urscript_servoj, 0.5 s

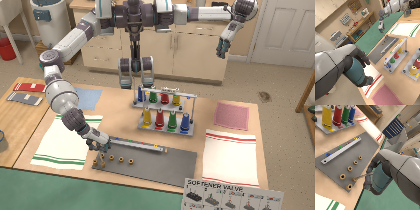R joints 93 38 -85 63 109 -66 -63, 847 -245 159, 7 -12 -99, 19 98 -11, 0, tips 24 41 133, 28 68 135, 9 54 85. L joints 103 85 -60 109 109 -83 -11, 525 454 505, 0 0 -100, -77 64 0, 46, tips 21 -25 153, 34 -91 155, 9 -91 154. Torso joints 549. Base. Camera 1786 -71 1372, -71 9 -69, 12 99 1
servoj([1.6147, 0.6714, -1.4836, 1.0918, 1.8958, -1.1501, -1.1033]) # right
rq_move(255) # right
set_thumb([0.024, 0.041, 0.133]) # right
set_index([0.028, 0.068, 0.135]) # right
set_middle([0.009, 0.054, 0.085]) # right
servoj([1.7915, 1.4801, -1.0417, 1.8974, 1.9029, -1.4573, -0.1920]) # left
rq_move(157) # left
set_thumb([0.021, -0.025, 0.153]) # left
set_index([0.034, -0.091, 0.155]) # left
set_middle([0.009, -0.091, 0.154]) # left
set_torso([0.549])
set_base([0.000, 0.000, 0.0000])

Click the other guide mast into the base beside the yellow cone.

servoj([1.7379, 0.7551, -1.5078, 1.3478, 1.8850, -1.1757, -0.8876]) # right
set_thumb([0.025, 0.047, 0.131]) # right
set_index([0.029, 0.063, 0.133]) # right
set_middle([0.009, 0.055, 0.079]) # right
servoj([1.7932, 1.4803, -1.0402, 1.8974, 1.9034, -1.4583, -0.1920]) # left
rq_move(156) # left
set_index([0.034, -0.091, 0.154]) # left
set_base([0.000, 0.000, 0.0001])
